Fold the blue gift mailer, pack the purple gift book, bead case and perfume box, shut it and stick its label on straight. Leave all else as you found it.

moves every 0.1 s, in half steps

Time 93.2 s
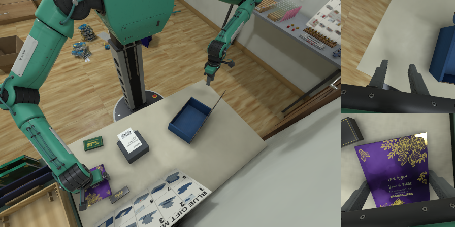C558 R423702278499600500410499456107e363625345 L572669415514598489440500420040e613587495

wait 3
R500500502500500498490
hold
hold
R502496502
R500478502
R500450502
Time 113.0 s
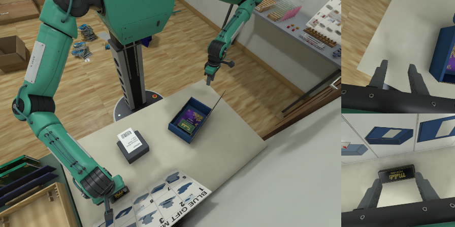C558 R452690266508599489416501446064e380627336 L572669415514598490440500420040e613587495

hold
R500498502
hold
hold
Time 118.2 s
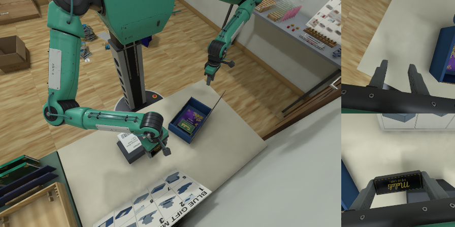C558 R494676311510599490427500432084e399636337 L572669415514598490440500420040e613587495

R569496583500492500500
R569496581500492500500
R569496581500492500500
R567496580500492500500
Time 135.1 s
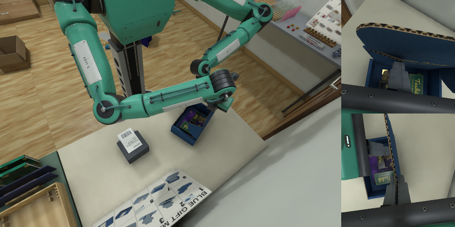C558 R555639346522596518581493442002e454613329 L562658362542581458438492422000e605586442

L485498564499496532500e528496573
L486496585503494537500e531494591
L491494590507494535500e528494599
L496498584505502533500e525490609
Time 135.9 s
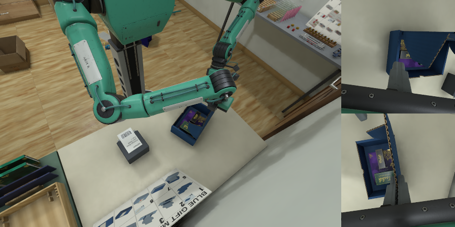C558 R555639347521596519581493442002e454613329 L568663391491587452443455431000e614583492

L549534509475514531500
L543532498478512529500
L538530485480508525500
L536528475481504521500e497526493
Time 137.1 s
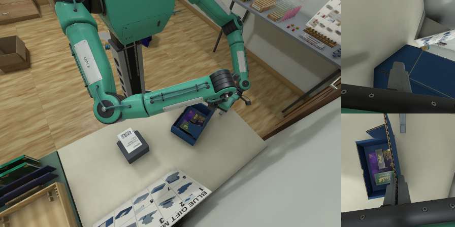C558 R555639347521596519581493442002e454614329 L584686366438539432475408471000e601621488

L436518422489526508500
L432518424491526507500
L440512437493518505500
L451506463497510504500
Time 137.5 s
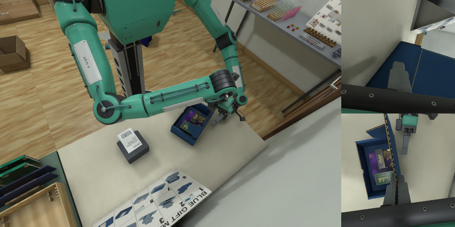C558 R555639347521596519581493442002e454613329 L572689352426531440476405480000e591632468

L462500482
L464496487
L473496492
L486498496
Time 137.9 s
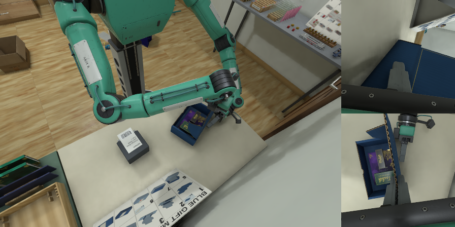C558 R555639347521596519581493442002e454613329 L564689349425531441476405481000e589634465

hold
hold
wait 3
L497496504
hold
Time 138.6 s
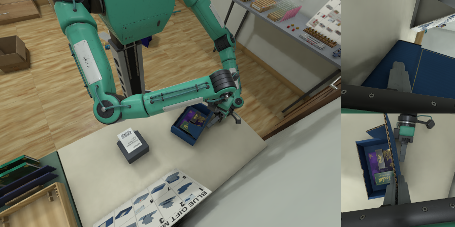C558 R555639347521596519581493442002e454613329 L564689349425531441476405481000e589634465

hold
L498498502
hold
R496498501497500495504
R487502504483500477500
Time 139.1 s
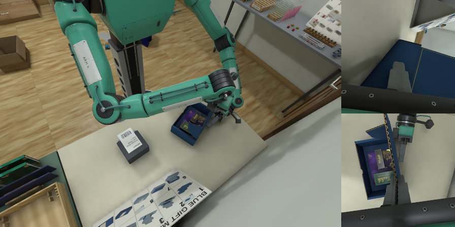C558 R555639347525596516581489442002e453614329 L564689349425531441476405481000e589634466

R479504509470502457500
R474508510463502446500
R478510511462500444500
R482512512462500444500
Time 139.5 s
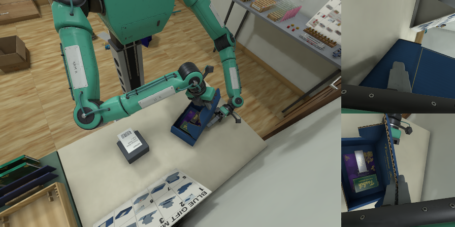C558 R550641349559580491568445451003e435622328 L564689349425531441476405481000e589634466

R484514510462500444500
R486516510463500446500
R488516510464500444500
R489518508462500444500
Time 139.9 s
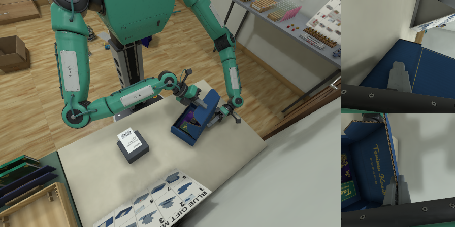C558 R547644351585545473538412472003e416636336 L564689349425531441476405481000e589634465

R489518507461500446500
R491516505465500449500
R493514505469500451500
R493512505477502464500
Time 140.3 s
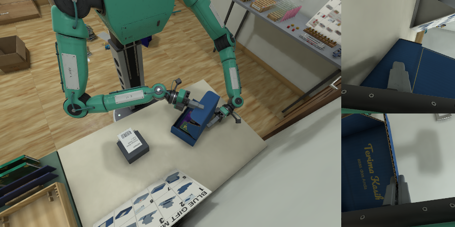C558 R546647352594505467504400497003e403652357 L564689349425531441476405481000e589634465

R495508505486502482500
hold
hold
hold
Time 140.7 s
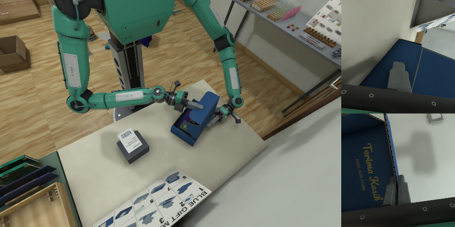C558 R546648353594500466500400500003e401657366 L564689349425531441476405481000e589634465

hold
hold
R500498502
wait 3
R493510505502500500535
R487524506504500503500
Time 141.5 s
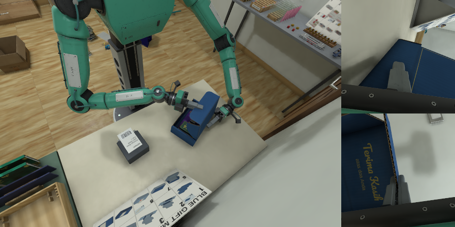C558 R546648353594500466500400500011e401657366 L564689349425531441476405481000e589634465

R482532510505502507500
R478532513505502509500
R467532521508500513500
R458536528514500518500
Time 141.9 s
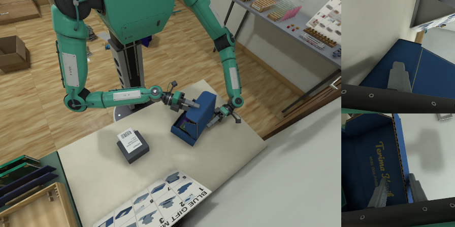C558 R541655356594508466507400495039e397657367 L564689349425531441476405481000e589634465

R457540530515500520500
R460546527517500523500
R464550525517500525500
R469554522518500527500
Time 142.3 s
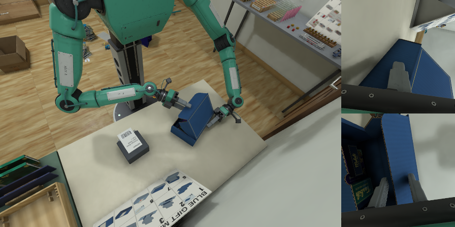C558 R532664362591526467522404484038e391654363 L564689349425531441476405481000e589634465

R478558515518498527500
R486558510516498527500
R491554507513500520500
R493548505510500514500
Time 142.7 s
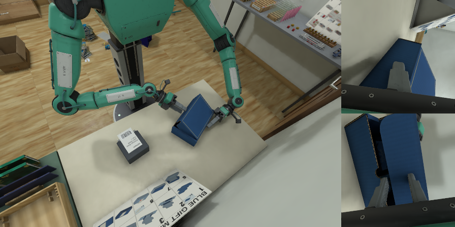C558 R528675365585544472537411473038e391651359 L565689349426531441476405481000e589634465

R493542505507500509500
R495534503
R495530503
R497526504
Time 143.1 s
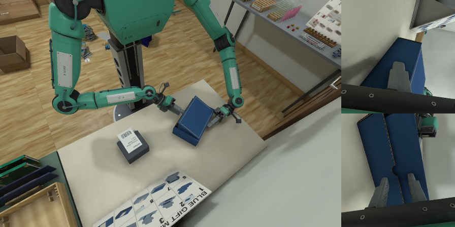C558 R526683366584548473540413471037e390652361 L565689349426531441476405481000e589633465

R500516502
R502504500
hold
hold
R493484503502492502500 L516500514500498500538e507494509
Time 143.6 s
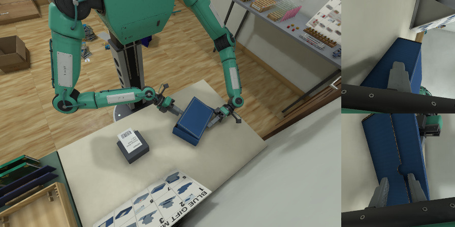C558 R526686367583548473540413470037e389653362 L565689349426531441476405481000e589633465

R485466508505486507500 L540498528500492500500e513492522
R485446508512490518500 L555492536502488498500e519486537
R493432505518496531500 L554488544505488497500e521482549
R514436498522500544500 L554480558509484491500e534466574
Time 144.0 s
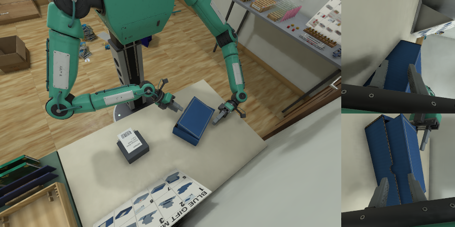C558 R523677368580557481550419468038e392644348 L574688355430532436476405478038e593630474

R536442491525502554500 L556470575516480486500e543446593
R546454488526504558500 L555464583518478484500e543432597
R549466485524506560500 L551462584518478484500e540422591
R541496484516506555500 L541460583521480483500e535412580
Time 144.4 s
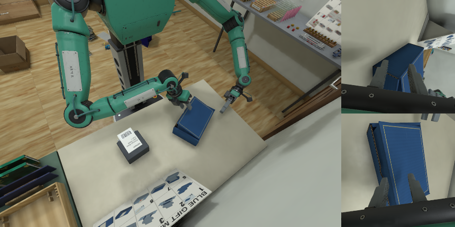C558 R533666364546588494576457452038e421636335 L588681373446549431471413461038e603616495

R533520482510506546500 L531456579525482477500
R518532488504504531500 L501456561532488472500
R505534493502502516500 L472458542538494471500
R499534496501502508500 L457458534541496469500
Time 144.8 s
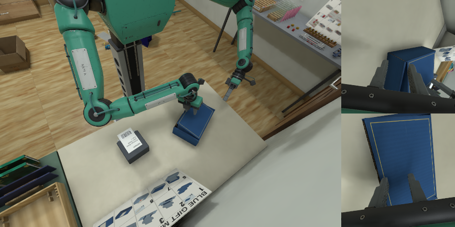C558 R538672362523597498583480448038e436633336 L589673386465572440460431440038e610594504

R498538498501500506500 L449454535546498464500
R500538500499500504500 L447452535550498463500
R500532500 L449448535552496459500
R498524500 L457454530544496464500
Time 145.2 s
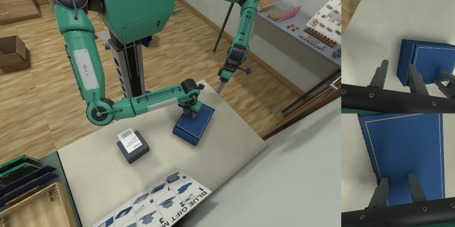C558 R538679362519598498583483448038e438635338 L580664394486593465449463422038e613585496

R498520500 L475472517525498479500
R498516500
hold
R498496502
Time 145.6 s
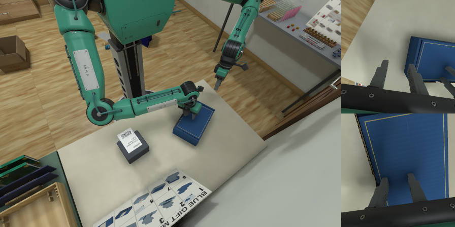C558 R538683361519598498583483448037e437635339 L576659397500598479447482417038e614584491

R496472501501500496500
R493448503499500492500 L496498499
R492434501497500490500
R478440499495500489500
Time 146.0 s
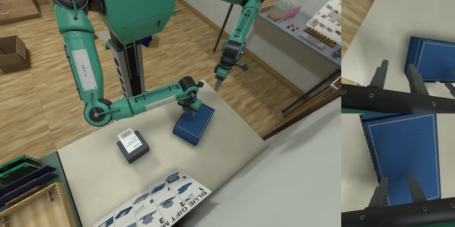C558 R537676362523597498583479448038e436634336 L576659397499598479447482417038e614584491

R446456494492504487500
R417476488486510484500
R399490484482514483500
R391500482482514485500
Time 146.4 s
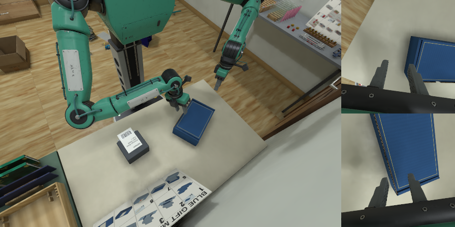C558 R522668359534593486576464446038e418633333 L576659397499598479447482417038e614584491

R389506482482514485500
R389506482482514485500
R391504482482514485500
R391504482482514485500
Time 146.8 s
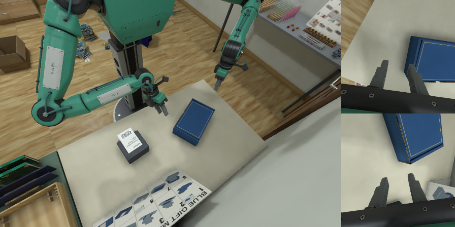C558 R498669355542586469565448444038e390631335 L576659397499598479447482417038e614584491

R391504482482514485500
R390504480480516485500
R390504480480516485500e385438526
R391502482482514485500
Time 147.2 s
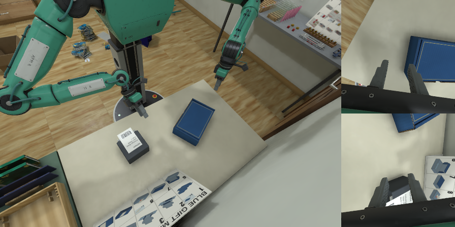C558 R474670351547575453552434446038e363620342 L576659397499598479447482417038e614584491

R391502482482514485500
R389502482480516483500
R389502482480516483500
R407502487484512488500
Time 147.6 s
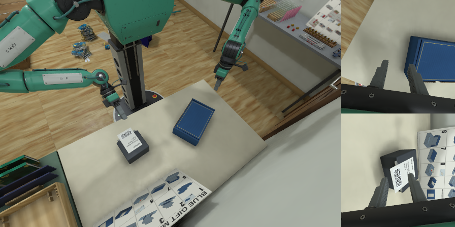C558 R450670348549561438537421451038e343602348 L576659397499598479447482417038e614584490

R451500493
R486498498
hold
hold
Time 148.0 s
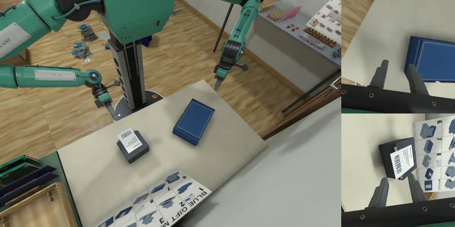C558 R443670347549558435535418453038e340597349 L576659397499598480447482417038e614584490

hold
hold
hold
R502498502
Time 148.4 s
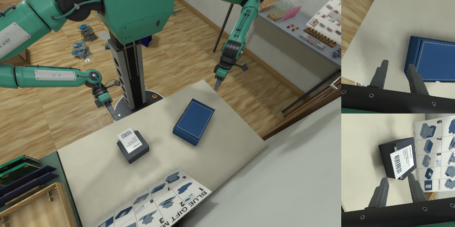C558 R443670347549558435535418453038e340597349 L576659397499598480447482417038e614584490

hold
hold
hold
R504528488476500482500
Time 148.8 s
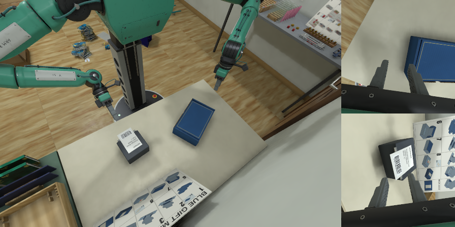C558 R444670347549558435535418453038e340597349 L576659397499598480447482417038e614584490

R510554475456500465500
R514556474456498465500e525584524
R518542472464498473500
R522524473476498482500
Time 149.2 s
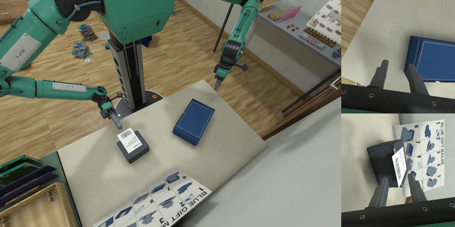C558 R447682340559521422512402484038e345614354 L576659397499598480447482417038e614584490

R520512475489500492500
R518502476
R515500480
R510498489 L498498502
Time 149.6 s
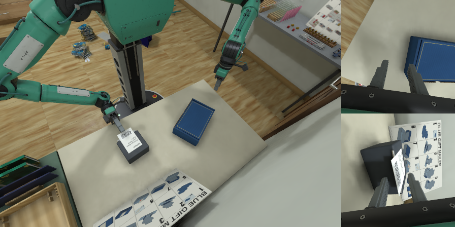C558 R451682335560517422511402486038e348617354 L576659397499598479447482417038e614584490

hold
R500498502
hold
R500500502500500500463 L496498497500500500492
L485498476
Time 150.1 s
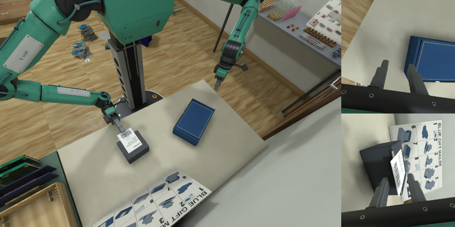C558 R452682335560518422511402486025e348618354 L575659396499598480447482417030e614584490

L475498452502500500500e501508436
R498498500 L468500441502500502500e499506423
L468500439
L470498441502500502500
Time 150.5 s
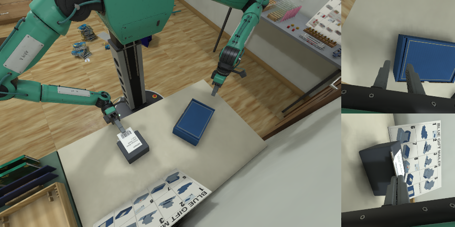C558 R452682335560517422510401487000e348618354 L570659386498598481447483417030e614586475

L468498441
R496492501 L468498441
R495482505 L469498445500500502500
R493468509 L480498467
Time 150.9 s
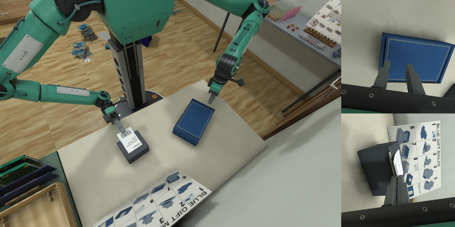C558 R451680335560517422511402486000e347616353 L563659372497598482447483417030e611589461

R490456513
R485442522 L499496504
R487432533
R525446538500494500500
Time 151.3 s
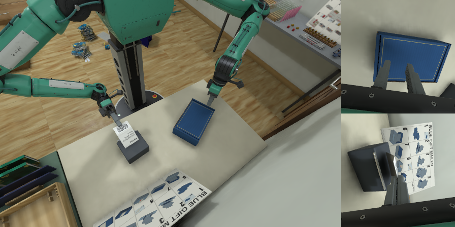C558 R449669340560518422511402486000e343609353 L562659370497598482447483417030e610589459

R566466536500490500500e525534495
R593482529498488498500
R605494527498486498500
R607500527500486500500
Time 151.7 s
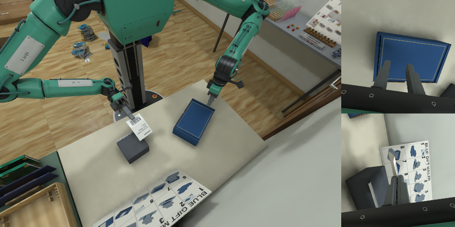C558 R467665346566517427511402487000e351621353 L562659370497598482447483417030e610589459

R605500527500486500500e569568498
R605500527500486500500e575564497
R605500525500488500500e577560497
R605500525500488500500e581556499
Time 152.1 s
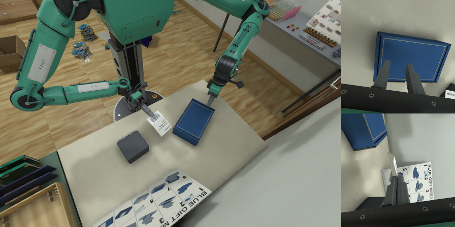C558 R488665350572518433513402488000e367635353 L562659370497598482447483417030e610589459

R605500527500486500500e583550498
R605500527500486500500e587544496
R605500527500486500500e589536497
R604500525500486500500e589530499
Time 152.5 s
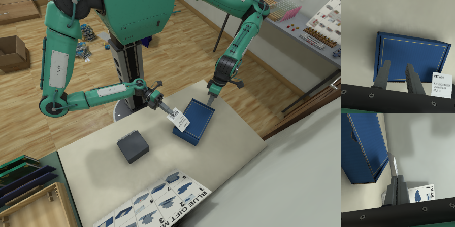C558 R511665355578517440514401490000e386645352 L562659370497598481447483417030e610589460

R602502525500486500500e589526501
R588516523500488500500e578522503
R568526518500492500500e564516507 Le501494494
R537520509
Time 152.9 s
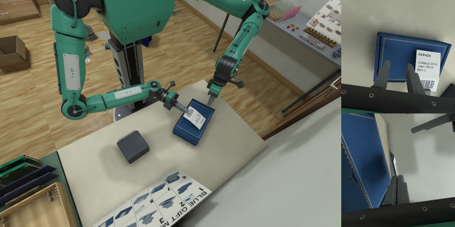C558 R534669360583517447514401491000e402650353 L562659370497598482447483417030e611589459

R509506505502498500500
hold
hold
hold
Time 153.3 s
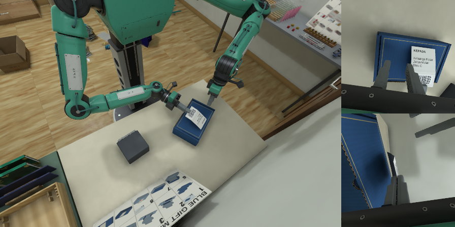C558 R535670360584517448515402490000e404651354 L562659370497598481447482417030e611588459

hold
R498498500 L500500500
R498498498
hold
